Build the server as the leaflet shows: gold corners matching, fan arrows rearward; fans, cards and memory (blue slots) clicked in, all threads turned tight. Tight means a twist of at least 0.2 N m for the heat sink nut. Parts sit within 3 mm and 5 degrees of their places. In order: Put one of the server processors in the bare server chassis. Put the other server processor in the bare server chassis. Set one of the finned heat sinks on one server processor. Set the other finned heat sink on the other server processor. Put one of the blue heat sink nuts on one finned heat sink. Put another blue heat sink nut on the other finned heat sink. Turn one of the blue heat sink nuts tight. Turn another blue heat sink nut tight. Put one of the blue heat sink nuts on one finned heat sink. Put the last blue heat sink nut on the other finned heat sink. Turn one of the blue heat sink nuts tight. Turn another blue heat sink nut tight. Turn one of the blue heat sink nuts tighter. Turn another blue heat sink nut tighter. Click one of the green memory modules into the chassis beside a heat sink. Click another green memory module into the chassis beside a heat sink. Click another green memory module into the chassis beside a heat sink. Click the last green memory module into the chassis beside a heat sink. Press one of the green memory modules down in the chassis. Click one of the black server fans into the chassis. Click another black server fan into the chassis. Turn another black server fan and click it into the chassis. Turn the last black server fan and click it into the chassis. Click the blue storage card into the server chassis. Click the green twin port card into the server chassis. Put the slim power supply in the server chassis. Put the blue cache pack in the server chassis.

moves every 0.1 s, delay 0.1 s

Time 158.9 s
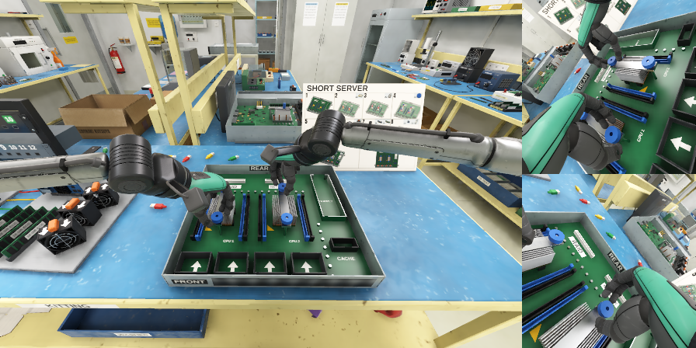C537 R516586349501600501450500587030t516523624i524569625m506568625r490540560l478540555e601531282 L478585321502600500450501414032t515477624i524430626m506430625r490459561l479460557e388527263

R499498500500454501500r500500502 L500500499499453501500r500500502l500500502
R499500499500453500500r500500502e488510509 L500500499499453501500r500500502
R500500499500450500500r500500502l501500501 L500501499499450501500r500500502l500500501
R500499500500446500500r500500502l501500501 L500501499499445501500e546496535
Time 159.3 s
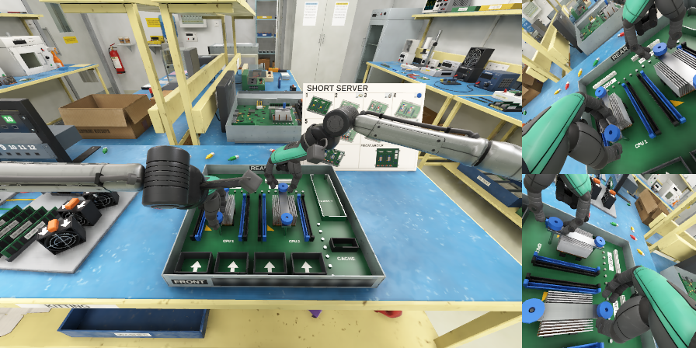C537 R516585348501600501408500538031t515523624i524569625m506569625r490540563l478539558e600536283 L478585320502600501514500401031t515476624i524430626m507430625r490459564l479461559e397525273

R501500499499442500500r500500502 L500501499498442501500r500501501e550490531
R501500499500440500500 L501500500498440501500e552472523
R500501500500442500500 L500500500498442501500e552462514
R500501501500446500500 L499499500499446501500e549461506
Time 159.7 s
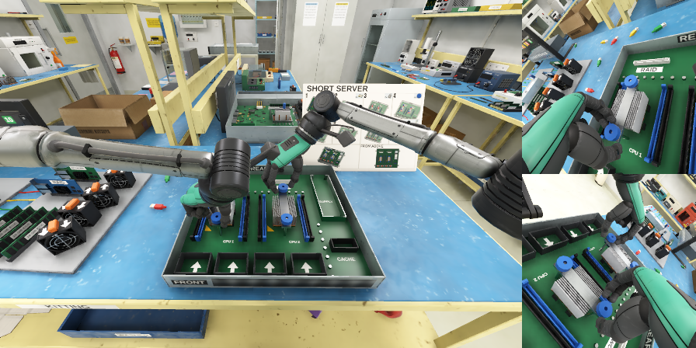C537 R516586348500600501408501460031t515523624i524569625m506569625r490540566l479539559e583540291 L478586320503600501581498441031t515476624i524430626m507430625r490460566l479461560e416520286

R501500502500454499500 L500498500499454500500e539469501
R501500501500472499500 L500498500499472500500e524481499
hold
hold
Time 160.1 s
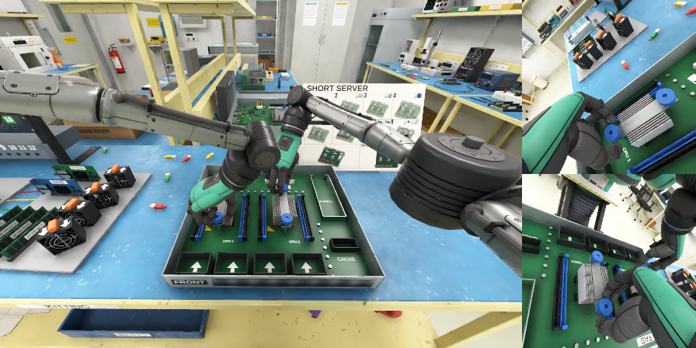C537 R516586348499600501449500414031t515523624i524569625m506569625r490540566l479539559e558538296 L478586321502600501600498499031t515476624i524430626m507430625r490460566l479461560e432507287

hold
hold
R500500498500500499500t500503500i500497500m500497500 L499500500t500497500i500505500m500503500
R501500497500502499500t500505500i500496500m500496500 L499500500500502500500t500496500i500506500m500505500
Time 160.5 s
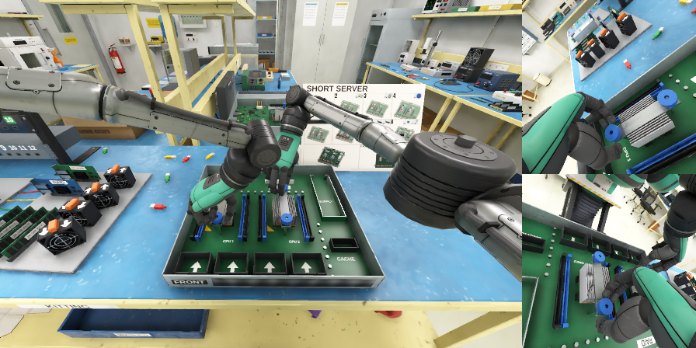C537 R517586349500600501450501414031t515523624i524569625m506569625r490540566l479539559e557538296 L478586321502600501600498500031t515476624i524430626m507430625r490460566l479461560e432507287

R501500497500514500500t500505500i500496500m500496500 L500500500500513500500t500496500i500506500
R500499498500528500500t500505500i500496500m500496500 L501500499501528500500t500496500i500506499m500505500
R500498499500543500500t500499500i500496500m500496500e560504489 L501499498501543500500t500499500m500505500
R499498499501554500500t500501500i500501500m500501500 L501499498501554500500t500495499i499504499m499503499r500500499l500500499
